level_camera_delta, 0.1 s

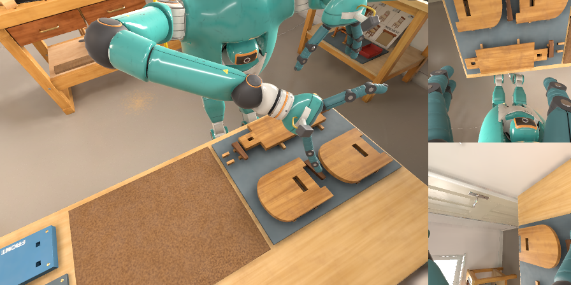R 259 388 281, 90 31 -29, -39 87 -30, 126, tips 0 -101 126, 12 102 129, -12 102 129. L 257 350 494, 0 100 0, -96 0 -29, 126, tips 0 75 145, 12 -74 147, -12 -74 147. Base. Camera 1445, -6 81 58, 100 8 0

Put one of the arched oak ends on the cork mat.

R517496517469470504500t500499499i500499500m500499500 L500500500
